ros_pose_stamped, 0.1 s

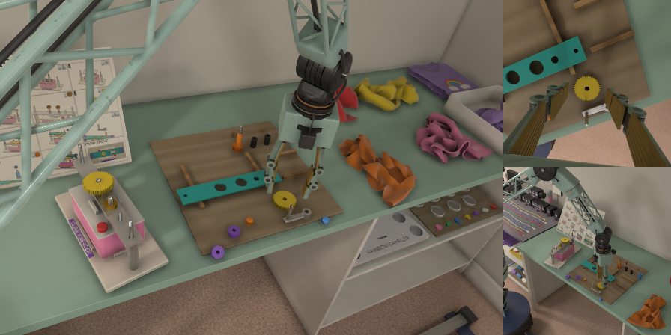R 846 -198 70, 0 0 -100, 34 -94 0, 78. Base. Camera 78 -310 780, 72 20 -66, 39 -91 14
pose: {position: {x: 0.8457, y: -0.1976, z: 0.0703}, orientation: {x: -0.985, y: -0.170, z: 0.001, w: 0.001}}
gripper: {position: 0.0784}
base: {forward: 0.0000, left: 0.0000, turn_left: 0.000}

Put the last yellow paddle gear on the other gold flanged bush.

pose: {position: {x: 0.8456, y: -0.1966, z: 0.0663}, orientation: {x: -0.985, y: -0.170, z: 0.000, w: 0.000}}
base: {forward: 0.0000, left: 0.0001, turn_left: 0.000}
